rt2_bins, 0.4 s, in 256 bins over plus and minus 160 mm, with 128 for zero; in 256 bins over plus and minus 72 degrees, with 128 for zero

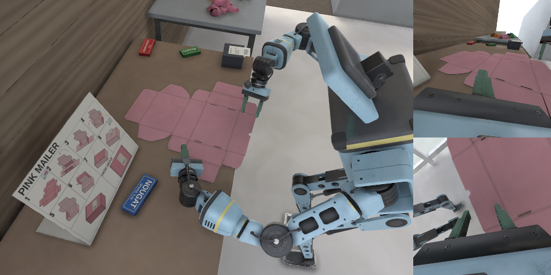R 468 -158 840, 6 45 -89, 95 -31 -9, 56. L 697 122 857, 34 -94 -8, -93 -32 -18, 0. Base. Camera 525 801 1762, 8 -64 -77, -98 -20 6

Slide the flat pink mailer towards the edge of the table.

0 101 74 136 171 153 120 162 128 128 128 128 128 128 255 128 128 128
